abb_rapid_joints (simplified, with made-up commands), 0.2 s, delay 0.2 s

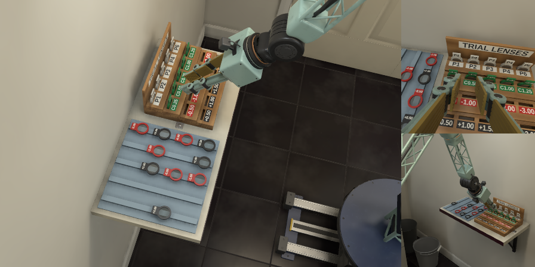R joints 0 40 117 -3 -18 3, 929 13 104, 66 2 -75, 1 -100 -2, 34. Torso joints 170. Base. Camera 784 750 1146, 7 -48 -87, -97 -24 6
MoveAbsJ [-0.5,40.0,117.0,-2.8,-18.0,3.4], v10, fine, tool0;
g_MoveTo 33.5;
Set_torso [170.0];
Set_base [0.0,0.0,0.0];

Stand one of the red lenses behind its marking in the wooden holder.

MoveAbsJ [-4.7,41.5,103.1,-2.2,12.8,6.7], v300, fine, tool0;
Set_base [0.1,0.0,0.0];
